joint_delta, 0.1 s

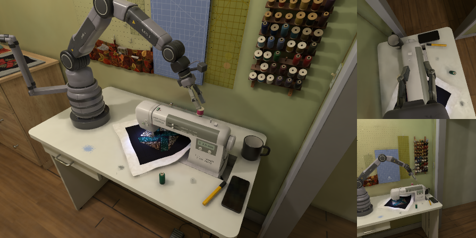R joints -44 43 78 6 27 -9, 446 446 300, 35 41 -84, 75 -67 -1, 35. Camera 1042 178 690, -77 24 -58, 29 96 2

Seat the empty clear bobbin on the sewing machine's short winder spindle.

R539560420498550490500
